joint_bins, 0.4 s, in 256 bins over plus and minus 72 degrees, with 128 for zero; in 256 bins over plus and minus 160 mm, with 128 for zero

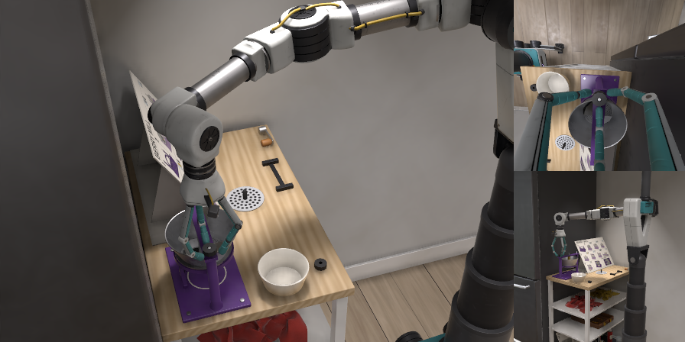R joints 83 14 -90 44 -94 84 -121, 692 -64 188, 0 0 -100, 87 -49 0, 36, tips 0 -24 199, 21 12 199, -21 12 199. Torso joints 525. Base. Camera 857 849 1109, -23 -75 -62, -95 32 -4

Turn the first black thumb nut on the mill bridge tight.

128 128 128 128 128 128 70 53 128 128 128 128 128 128 128 128 128 128 128 128 128
